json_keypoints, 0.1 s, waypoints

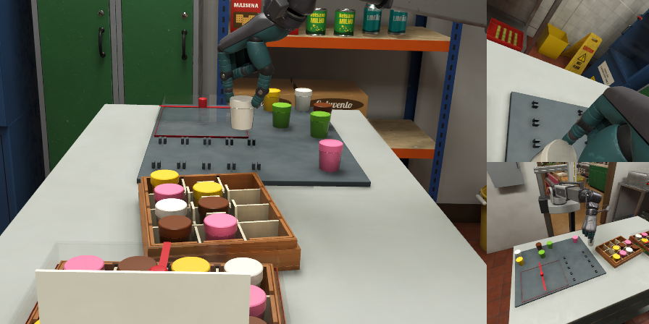R 783 107 1023, 0 0 -100, 91 -41 0, 15, tips 15 20 122, 15 68 123, 7 32 71, -8 28 64, -17 31 57. Base. Camera 669 1034 1240, 11 -94 -33, -99 -12 3
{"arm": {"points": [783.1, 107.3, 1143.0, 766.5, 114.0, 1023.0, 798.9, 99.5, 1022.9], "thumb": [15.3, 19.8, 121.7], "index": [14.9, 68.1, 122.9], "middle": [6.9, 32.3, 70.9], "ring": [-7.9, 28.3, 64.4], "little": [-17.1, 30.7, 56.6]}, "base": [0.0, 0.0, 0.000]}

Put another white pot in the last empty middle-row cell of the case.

{"arm": {"points": [814.1, 181.8, 1143.0, 804.5, 185.5, 1023.0, 823.0, 176.9, 1023.0], "thumb": [17.1, 40.8, 115.7], "index": [18.0, 47.1, 117.8], "middle": [6.8, 31.4, 72.0], "ring": [-8.1, 28.5, 63.4], "little": [-16.3, 30.6, 58.6]}, "base": [-0.1, 0.2, 0.000]}
